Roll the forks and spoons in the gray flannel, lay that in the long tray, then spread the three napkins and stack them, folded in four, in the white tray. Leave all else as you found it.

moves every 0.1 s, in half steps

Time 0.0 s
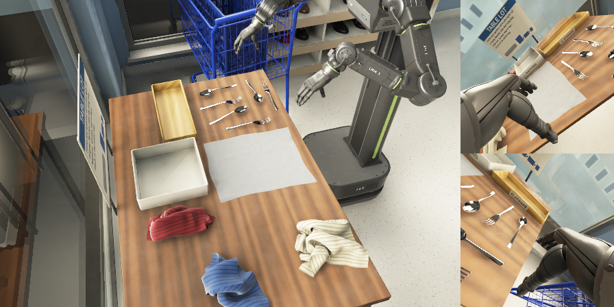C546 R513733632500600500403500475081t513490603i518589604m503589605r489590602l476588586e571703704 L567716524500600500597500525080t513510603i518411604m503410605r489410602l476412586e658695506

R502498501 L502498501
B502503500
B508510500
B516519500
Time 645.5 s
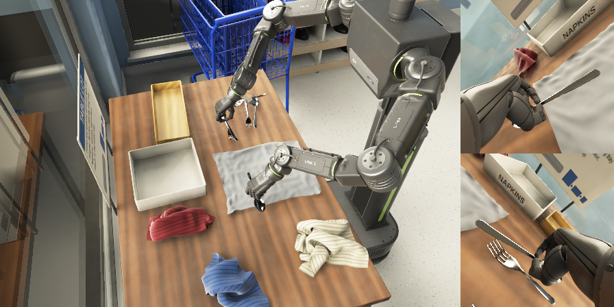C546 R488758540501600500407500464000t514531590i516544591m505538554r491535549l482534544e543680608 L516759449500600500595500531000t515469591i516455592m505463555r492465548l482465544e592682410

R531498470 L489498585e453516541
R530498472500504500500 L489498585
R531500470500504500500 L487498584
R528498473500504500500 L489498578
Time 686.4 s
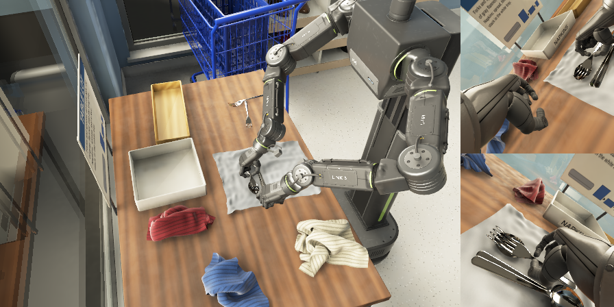C546 R511767475505598481403500476002t515528591i517546591m506538554r492536548l482534544e543700560 L526746429500600500600500491009t514476591i515445592m505463562r492466555l483467549e609668398

Rt500494500i499509500m500499504r500499502l500499503
Rt499497499i498508500m500500505r500498503
Rm500500505r500499505
Rm499500505
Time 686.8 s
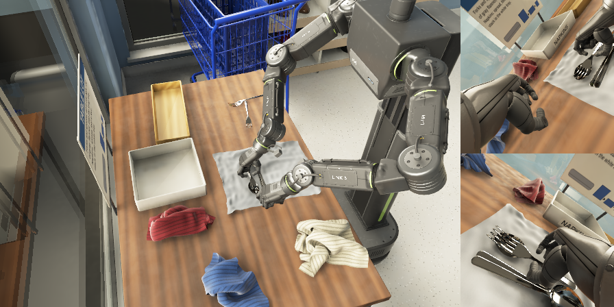C546 R511767475505598481403500476009t514524590i515554591m506537559r492534552l482533547e543700560 L526746429500600500600500491009t514476591i515445592m505463562r492466555l483467549e609668398

Rt500501500r500500503l500500501
Ri499500500l500500501
Rr500500502l500500501
Rl500500501
Rl501500502
hold
Rm500500501
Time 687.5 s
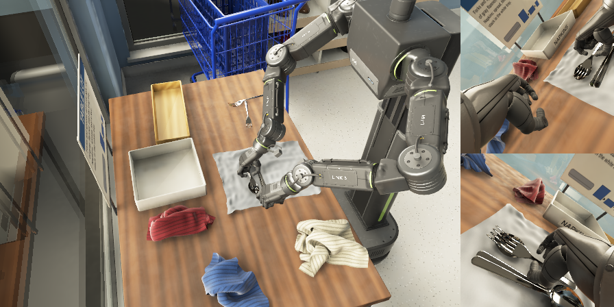C546 R511767475505598481403500476008t514525590i515554591m505537562r492534556l482533549e543700560 L526746429500600500600500491009t514476591i515445592m505463562r492466555l483467549e609668398

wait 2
R501494503t500499500
R501488503502500501500
R501480503
R501472503504500501500e488480498
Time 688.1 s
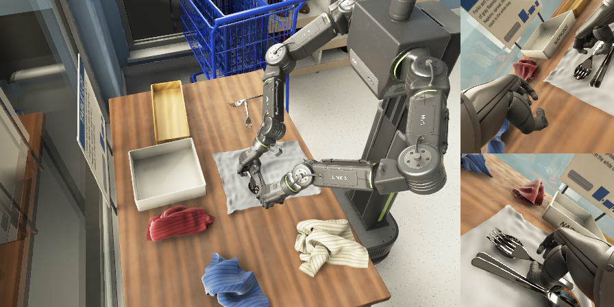C546 R511766475505598482403500476009t514524590i515554591m505537562r492534556l483533550e543699561 L526746429500600500600500491009t514476591i515445592m505463562r492466555l483467549e609668398

R501464504504500501500
R501460504506498502500
R501460509
R501464517506500502500
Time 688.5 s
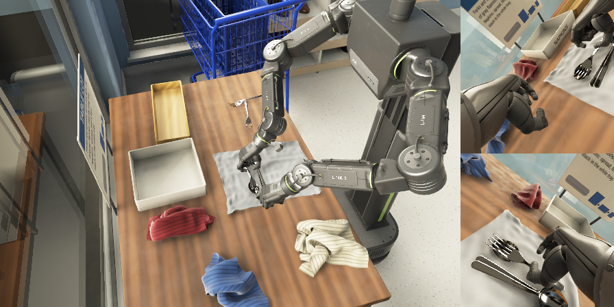C546 R511759476504599485403500475009t514524590i515554591m505537562r492534556l483533550e541695561 L526746429500600500600500491009t514476591i515445592m505463562r492466555l483467549e609668398

R501472540506502502500
R502482564506504502500
R502492589504504499500e490490575
R503498606504506499500e492490588
